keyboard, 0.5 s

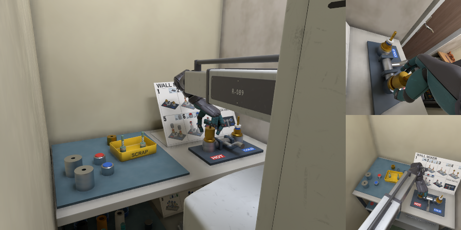R 159 333 931, 0 100 0, 95 0 -30, 52, tips 15 14 122, 24 81 123, 7 81 123, -9 31 76, -18 32 66. Base. Camera 433, 1 28 96, 100 -2 0

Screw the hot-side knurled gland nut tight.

> a2 q50 ring 0 0 1 little 0 1 5
